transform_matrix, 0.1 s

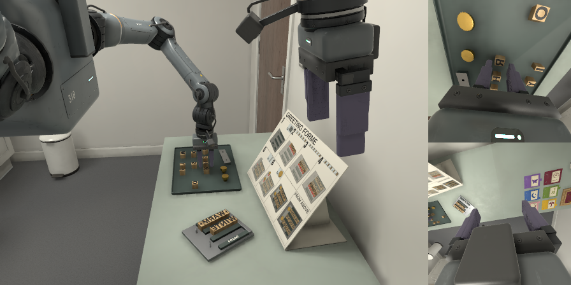R 512 -358 532, 15 -1 -99, -1 -100 1, 94. L 364 390 48, 0 0 -100, -100 -2 0, 34. Base. Camera 348 -714 697, 4 89 -45, 100 -6 -2
right matrix: 0.989 -0.009 0.146 0.512 -0.007 -1.000 -0.013 -0.358 0.147 0.012 -0.989 0.532; gripper: 0.094
left matrix: 0.018 -1.000 -0.002 0.364 -1.000 -0.018 -0.003 0.390 0.003 0.002 -1.000 0.048; gripper: 0.034
base: 0.000 0.000 0.000

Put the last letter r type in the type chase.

right matrix: 0.989 -0.009 0.147 0.512 -0.007 -1.000 -0.013 -0.358 0.147 0.012 -0.989 0.533
left matrix: 0.019 -1.000 -0.001 0.364 -1.000 -0.019 -0.003 0.391 0.003 0.002 -1.000 0.045
